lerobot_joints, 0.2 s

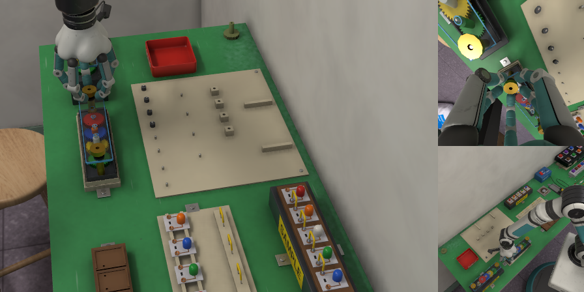R joints -19 19 128 0 33 124, 443 135 84, 0 0 -100, -25 -97 0, 33, tips 0 -24 146, 23 -7 146, 15 20 147, -15 20 147, -23 -7 146. Torso joints 668. Base. Camera 64 -922 904, 41 63 -66, 85 -53 1
{"j1.pos": -19.2, "j2.pos": 18.6, "j3.pos": 128.0, "j4.pos": 0.4, "j5.pos": 33.3, "j6.pos": 123.6, "grip.pos": 21, "thumb_x.pos": 0.0, "thumb_y.pos": -24.1, "thumb_z.pos": 146.4, "index_x.pos": 23.2, "index_y.pos": -7.4, "index_z.pos": 145.8, "middle_x.pos": 14.6, "middle_y.pos": 20.5, "middle_z.pos": 146.8, "ring_x.pos": -14.7, "ring_y.pos": 19.8, "ring_z.pos": 146.7, "little_x.pos": -22.9, "little_y.pos": -7.4, "little_z.pos": 146.5, "t1.pos": 667.9, "forward.pos": 0.0, "left.pos": 0.0, "turn_left.pos": 0.0}

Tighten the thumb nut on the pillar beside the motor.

{"j1.pos": -19.3, "j2.pos": 18.6, "j3.pos": 128.3, "j4.pos": 0.2, "j5.pos": 32.7, "j6.pos": 97.4, "grip.pos": 24, "thumb_x.pos": 0.0, "thumb_y.pos": -26.0, "thumb_z.pos": 146.4, "index_x.pos": 25.1, "index_y.pos": -8.3, "index_z.pos": 145.9, "middle_x.pos": 16.1, "middle_y.pos": 21.9, "middle_z.pos": 146.9, "ring_x.pos": -16.3, "ring_y.pos": 22.3, "ring_z.pos": 146.7, "little_x.pos": -25.8, "little_y.pos": -8.4, "little_z.pos": 146.6, "t1.pos": 667.9, "forward.pos": -0.1, "left.pos": 0.0, "turn_left.pos": 0.0}
